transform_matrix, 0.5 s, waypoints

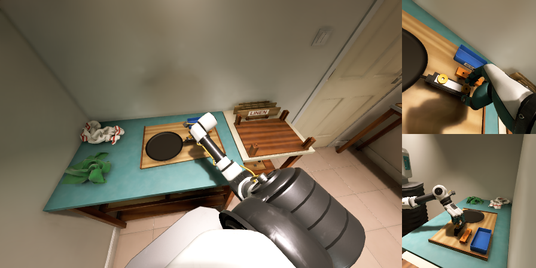R 497 -408 877, 1 1 -100, 83 -55 0, 32, tips 15 24 124, 23 70 125, 7 70 125, -10 41 64, -22 40 59. Base. Head -38 47. Camera 60 -54 1493, 53 -42 -74, -62 -79 1
matrix: 0.553 0.833 0.012 0.497 0.833 -0.553 0.010 -0.408 0.015 0.004 -1.000 0.877; gripper: 0.032; thumb: 0.015 0.024 0.124; index: 0.023 0.070 0.125; middle: 0.007 0.070 0.125; ring: -0.010 0.041 0.064; little: -0.022 0.040 0.059
base: 0.000 0.000 0.000
head: -0.667 0.817

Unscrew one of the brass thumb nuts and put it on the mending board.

matrix: 0.985 -0.174 0.005 0.498 -0.174 -0.985 0.003 -0.408 0.004 -0.003 -1.000 0.876; gripper: 0.031; ring: -0.010 0.040 0.066; little: -0.021 0.040 0.058
head: -0.665 0.816
